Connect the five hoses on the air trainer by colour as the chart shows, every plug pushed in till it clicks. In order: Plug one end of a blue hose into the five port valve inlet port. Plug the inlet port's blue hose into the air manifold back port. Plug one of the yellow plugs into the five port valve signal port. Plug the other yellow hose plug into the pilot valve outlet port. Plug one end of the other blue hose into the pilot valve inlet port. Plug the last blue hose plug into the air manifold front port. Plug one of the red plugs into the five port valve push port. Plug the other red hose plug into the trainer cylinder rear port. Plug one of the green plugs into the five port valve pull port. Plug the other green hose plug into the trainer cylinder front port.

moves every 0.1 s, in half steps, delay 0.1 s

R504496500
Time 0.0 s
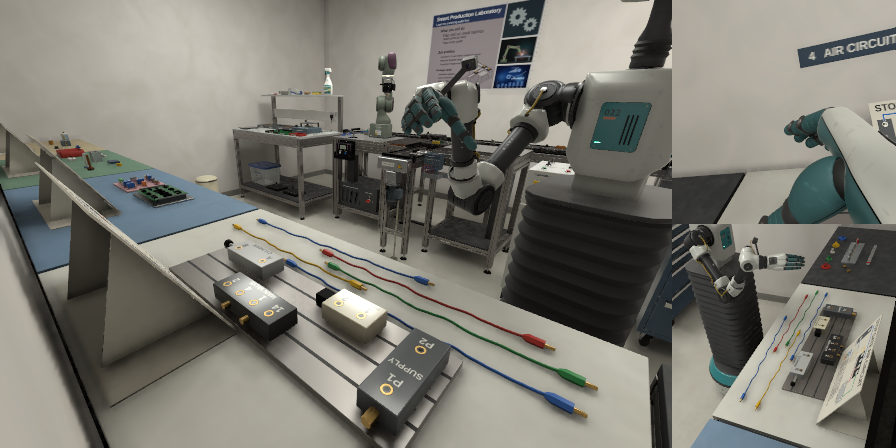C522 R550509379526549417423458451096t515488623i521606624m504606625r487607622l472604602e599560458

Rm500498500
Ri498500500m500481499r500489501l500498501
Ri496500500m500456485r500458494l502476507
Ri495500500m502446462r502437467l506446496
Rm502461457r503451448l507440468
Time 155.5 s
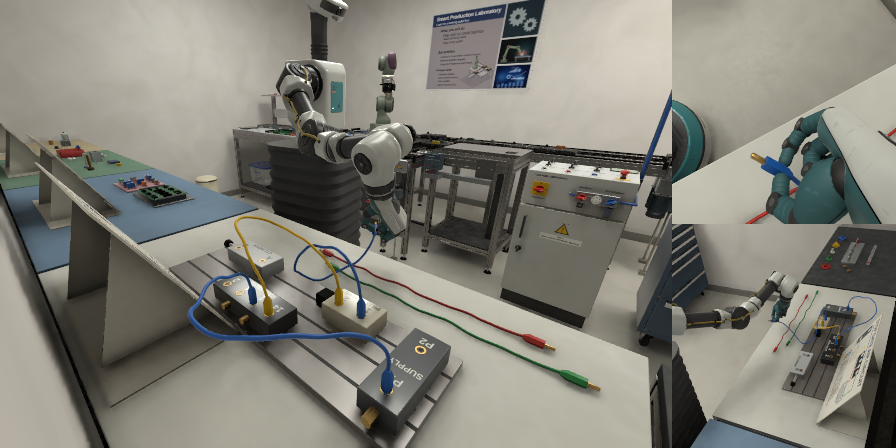C522 R526574417460583539589545496001t519534606i521556608m506545563r490543555l478542551e491524470

B514496507
B522494510
B529492514
B535491516
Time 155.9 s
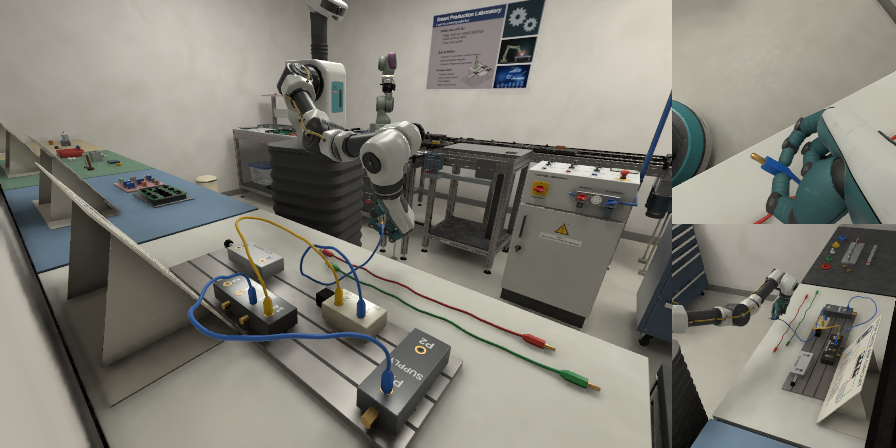C522 R533573414459583538589545498001t519534606i521556608m506545563r490543555l478542551e501523463

B540490519
B543489520
B544489521
B544489521
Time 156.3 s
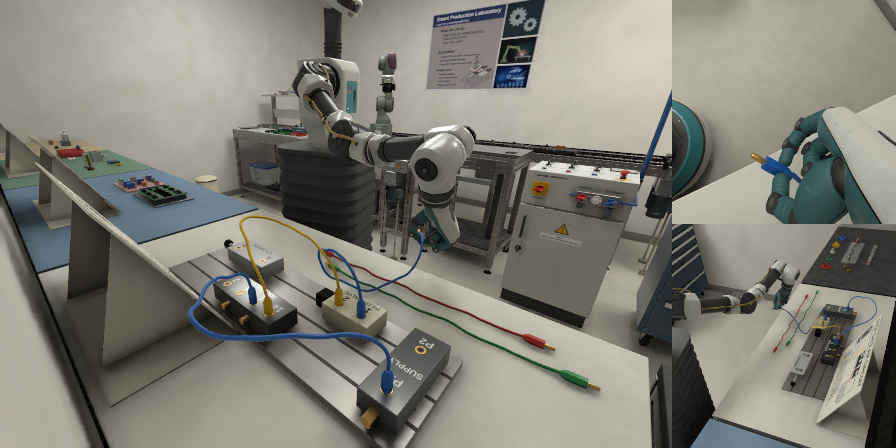C522 R556573403457583536589545503001t519534606i521556608m506545563r490543555l478542551e521523451

Rt503513494 B544489521
B541489520
B537490517
B531492515
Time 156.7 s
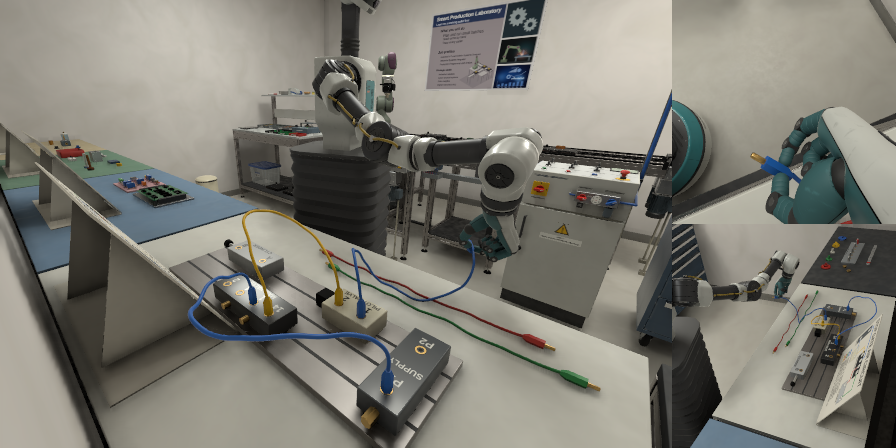C522 R580574394454583533589545509001t519534606i521557608m506545563r490543555l478542551e541524440

B525494512
B517495508
B510497504
hold
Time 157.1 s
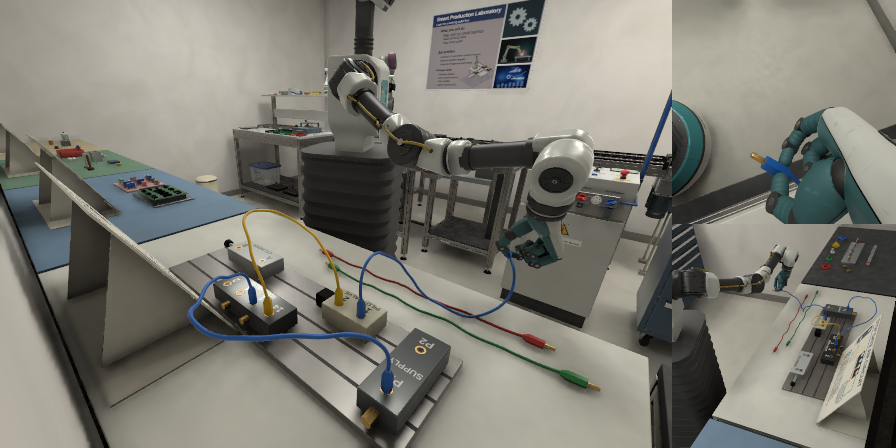C522 R593573389453583532588545511001t519534607i521557608m506545563r490543555l478542551e549524435

hold
hold
hold
hold
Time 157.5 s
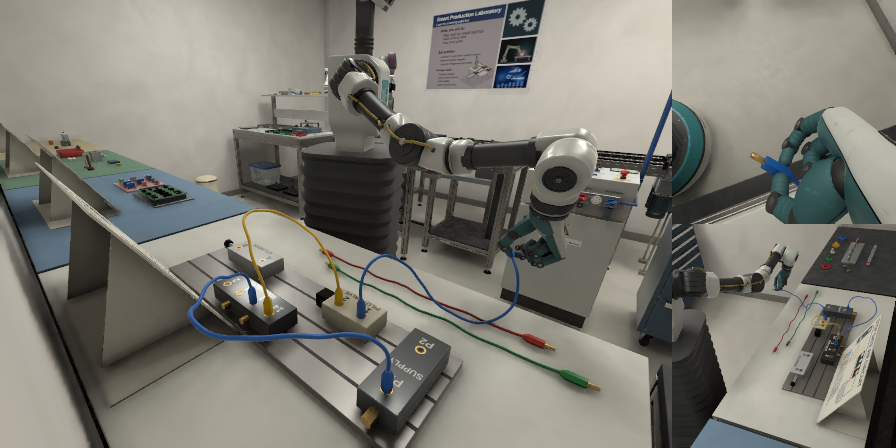C522 R592573390454583532588545511001t519534607i521557608m506545563r490543555l478542551e550524435

hold
hold
hold
hold
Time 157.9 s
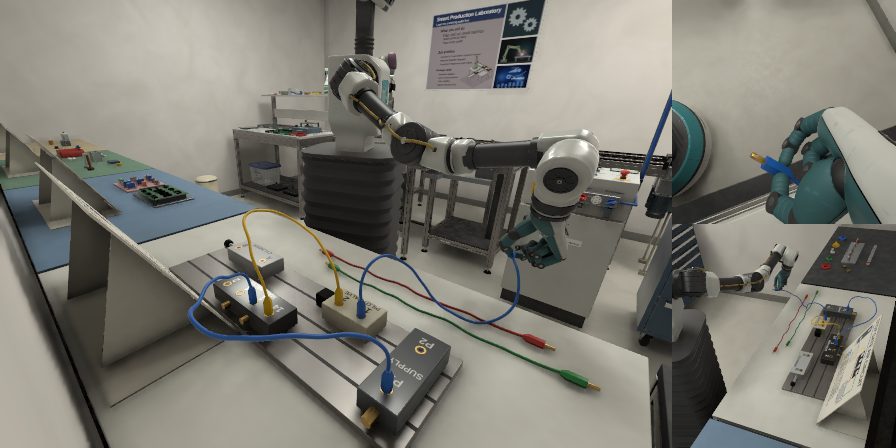C522 R593573389454583532588545511001t519534607i521557608m506545563r490543555l478542551e550523435

R486496491493506506500t504513493
R475496478485512509500
R464496464479518512500
R456496458475522515500
